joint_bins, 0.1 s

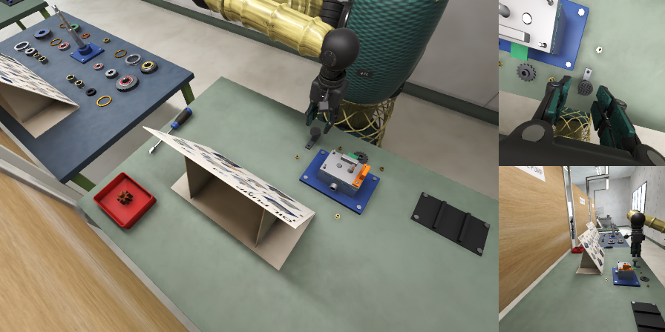R joints 123 40 77 117 -64 -86 -95, 598 -78 113, 0 0 -100, -19 -98 0, 46. Torso joints 406. Base. Camera 1120 -19 674, -44 -29 -85, -43 90 -8

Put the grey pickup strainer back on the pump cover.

127 130 128 131 126 129 128 105 129 128 128 128
